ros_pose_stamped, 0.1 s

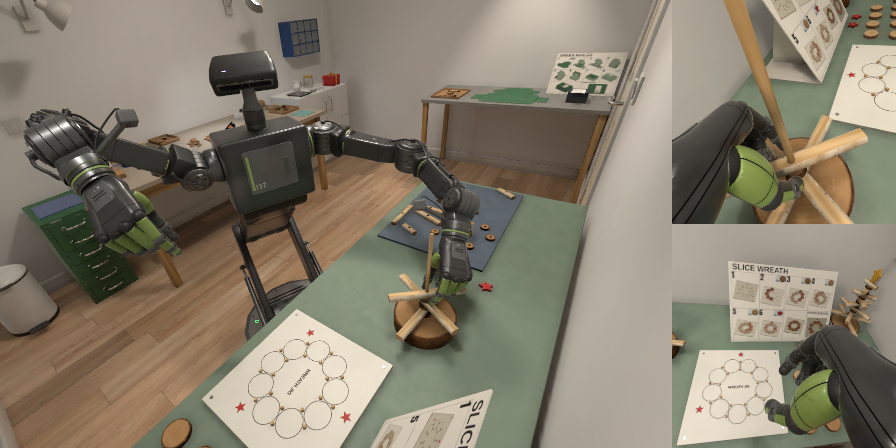R 521 -299 378, 1 43 -90, 100 0 1, 18, tips 15 23 124, 15 70 125, 6 43 75, -10 40 66, -21 39 60. L 656 164 111, -15 -39 -91, -91 42 -3, 20, tips 15 -22 124, 15 -71 126, 7 -44 71, -10 -41 64, -22 -40 58. Base. Camera 1044 -236 671, -76 35 -55, 47 88 -9
right_pose: {position: {x: 0.5207, y: -0.2988, z: 0.3780}, orientation: {x: -0.691, y: -0.689, z: -0.160, w: 0.150}}
right_gripper: {position: 0.0182}
right_thumb: {thumb_x: 0.0149, thumb_y: 0.0235, thumb_z: 0.1241}
right_index: {index_x: 0.0153, index_y: 0.0699, index_z: 0.1253}
right_middle: {middle_x: 0.0062, middle_y: 0.0435, middle_z: 0.0747}
right_ring: {ring_x: -0.0096, ring_y: 0.0401, ring_z: 0.0660}
right_little: {little_x: -0.0212, little_y: 0.0393, little_z: 0.0596}
left_pose: {position: {x: 0.6559, y: 0.1642, z: 0.1113}, orientation: {x: 0.524, y: -0.824, z: 0.129, w: 0.174}}
left_gripper: {position: 0.0204}
left_thumb: {thumb_x: 0.0153, thumb_y: -0.0223, thumb_z: 0.1243}
left_index: {index_x: 0.0151, index_y: -0.0714, index_z: 0.1255}
left_middle: {middle_x: 0.0067, middle_y: -0.0442, middle_z: 0.0714}
left_ring: {ring_x: -0.0098, ring_y: -0.0414, ring_z: 0.0638}
left_little: {little_x: -0.0216, little_y: -0.0398, little_z: 0.0580}
base: {forward: 0.0000, left: 0.0000, turn_left: 0.000}

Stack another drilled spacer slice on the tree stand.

right_pose: {position: {x: 0.5208, y: -0.2988, z: 0.3779}, orientation: {x: -0.691, y: -0.689, z: -0.160, w: 0.150}}
right_gripper: {position: 0.0179}
right_thumb: {thumb_x: 0.0148, thumb_y: 0.0237, thumb_z: 0.1244}
right_index: {index_x: 0.0151, index_y: 0.0701, index_z: 0.1253}
right_ring: {ring_x: -0.0097, ring_y: 0.0401, ring_z: 0.0661}
right_little: {little_x: -0.0210, little_y: 0.0393, little_z: 0.0597}
left_pose: {position: {x: 0.6571, y: 0.1667, z: 0.1161}, orientation: {x: 0.524, y: -0.824, z: 0.129, w: 0.174}}
left_gripper: {position: 0.0192}
left_thumb: {thumb_x: 0.0153, thumb_y: -0.0225, thumb_z: 0.1244}
left_index: {index_x: 0.0151, index_y: -0.0704, index_z: 0.1253}
left_middle: {middle_x: 0.0066, middle_y: -0.0444, middle_z: 0.0723}
left_ring: {ring_x: -0.0098, ring_y: -0.0414, ring_z: 0.0649}
left_little: {little_x: -0.0214, little_y: -0.0398, little_z: 0.0583}
base: {forward: -0.0001, left: 0.0002, turn_left: 0.000}
